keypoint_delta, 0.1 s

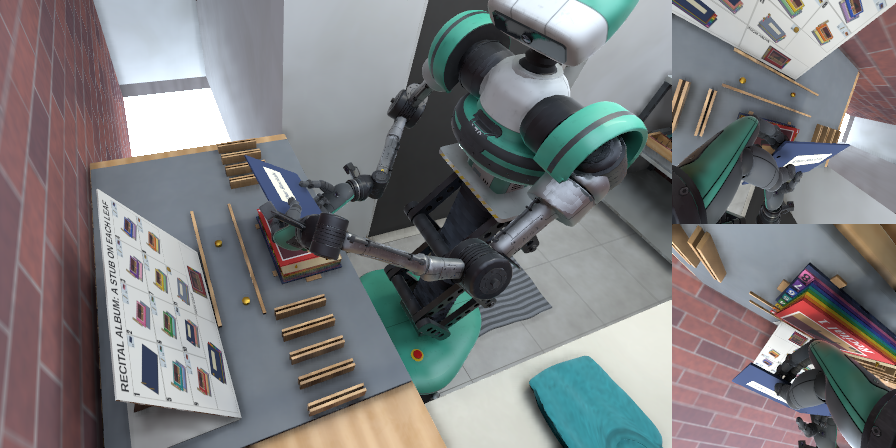R -9 714 756, -73 -63 -26, -52 76 -39, 0, tips 15 39 124, 24 52 125, 5 53 125, -10 43 56, -22 42 51. L -35 634 605, -9 18 98, 46 -86 20, 19, tips 14 -30 124, 23 -63 126, 6 -64 125, -10 -40 61, -22 -39 56. Base. Camera 868, 8 74 67, 99 -11 0

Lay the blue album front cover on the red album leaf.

R500500500500499500500499500t503523489i497489495m500488494r500499501l500500500 L501497487498504498502496500t501500500i500499500m500501500r500500502l500500502 B500500500
